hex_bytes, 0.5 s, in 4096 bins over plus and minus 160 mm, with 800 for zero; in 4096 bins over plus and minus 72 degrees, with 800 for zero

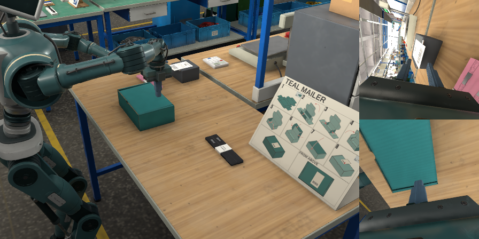R -101 712 1346, -1 100 -2, 89 2 45, 0. L -90 756 1733, 84 27 48, -23 96 -13, 40. Base. Camera 849, -1 53 85, 100 1 0

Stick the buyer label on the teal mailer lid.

800800800800800800FFA8077F79C781F8027FEA1C800800800
